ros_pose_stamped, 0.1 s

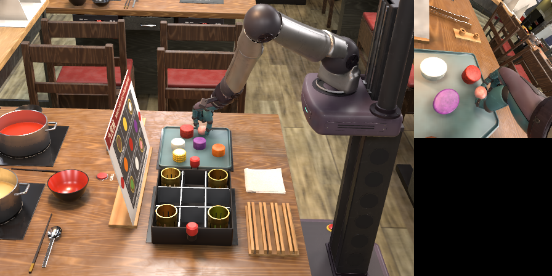R 474 -92 30, 0 0 -100, 71 -71 0, 17, tips 15 25 125, 15 70 126, 6 43 73, -10 40 65, -21 39 59. Base. Camera 473 1589 1060, -1 -84 -54, -100 -1 3
pose: {position: {x: 0.4739, y: -0.0919, z: 0.0299}, orientation: {x: -0.924, y: -0.384, z: 0.002, w: 0.000}}
gripper: {position: 0.0168}
thumb: {thumb_x: 0.0149, thumb_y: 0.0247, thumb_z: 0.1250}
index: {index_x: 0.0150, index_y: 0.0701, index_z: 0.1257}
middle: {middle_x: 0.0064, middle_y: 0.0430, middle_z: 0.0733}
ring: {ring_x: -0.0098, ring_y: 0.0403, ring_z: 0.0651}
little: {little_x: -0.0214, little_y: 0.0395, little_z: 0.0587}
base: {forward: 0.0000, left: 0.0000, turn_left: 0.000}

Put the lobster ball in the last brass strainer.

pose: {position: {x: 0.4734, y: -0.0912, z: 0.0349}, orientation: {x: -0.924, y: -0.384, z: 0.002, w: 0.000}}
gripper: {position: 0.0016}
thumb: {thumb_x: 0.0149, thumb_y: 0.0315, thumb_z: 0.1241}
index: {index_x: 0.0151, index_y: 0.0633, index_z: 0.1249}
middle: {middle_x: 0.0063, middle_y: 0.0430, middle_z: 0.0712}
ring: {ring_x: -0.0098, ring_y: 0.0403, ring_z: 0.0630}
little: {little_x: -0.0214, little_y: 0.0395, little_z: 0.0567}
